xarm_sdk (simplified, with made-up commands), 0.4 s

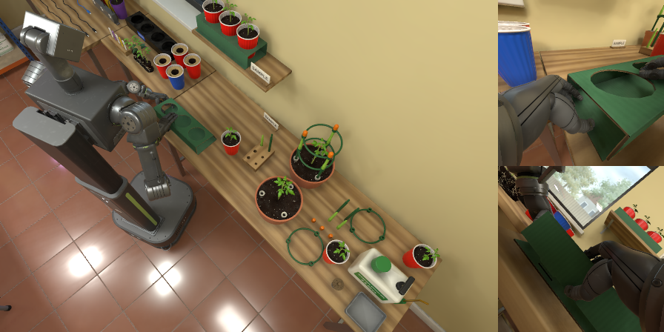R 312 -83 809, 66 -12 -74, 75 7 66, 68, tips 17 9 103, 18 90 104, 4 90 106, -11 90 103, -24 88 86. L 404 1 774, -33 -62 -72, -88 48 -1, 26, tips 13 -13 104, 13 -66 106, 5 -37 63, -8 -34 56, -18 -33 50. Base. Camera -323 -782 2091, 41 16 -90, 42 -91 3
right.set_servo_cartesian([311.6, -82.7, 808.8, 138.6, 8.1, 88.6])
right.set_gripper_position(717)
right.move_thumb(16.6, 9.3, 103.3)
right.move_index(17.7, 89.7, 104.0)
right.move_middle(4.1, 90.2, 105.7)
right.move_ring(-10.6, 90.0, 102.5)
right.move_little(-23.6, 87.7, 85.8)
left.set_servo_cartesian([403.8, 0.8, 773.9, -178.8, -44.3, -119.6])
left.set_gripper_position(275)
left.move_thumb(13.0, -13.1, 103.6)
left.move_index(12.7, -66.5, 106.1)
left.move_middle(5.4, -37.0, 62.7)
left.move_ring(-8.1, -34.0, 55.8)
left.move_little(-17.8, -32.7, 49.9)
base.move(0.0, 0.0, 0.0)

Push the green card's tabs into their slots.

right.set_servo_cartesian([313.5, -83.9, 798.7, 137.0, 8.4, 88.4])
right.set_gripper_position(538)
right.move_thumb(15.5, 16.9, 103.0)
right.move_index(17.8, 88.5, 104.7)
right.move_middle(3.7, 89.9, 105.7)
right.move_ring(-10.5, 89.8, 102.6)
right.move_little(-23.6, 87.8, 85.5)
left.set_servo_cartesian([402.0, -0.8, 763.2, -179.9, -44.0, -119.1])
left.set_gripper_position(285)
left.move_thumb(2.0, -16.1, 102.7)
left.move_index(8.8, -74.3, 105.7)
left.move_middle(5.4, -37.0, 62.8)
left.move_ring(-8.1, -34.0, 55.9)
left.move_little(-17.5, -32.7, 49.4)
base.move(0.0, -0.1, 0.0)
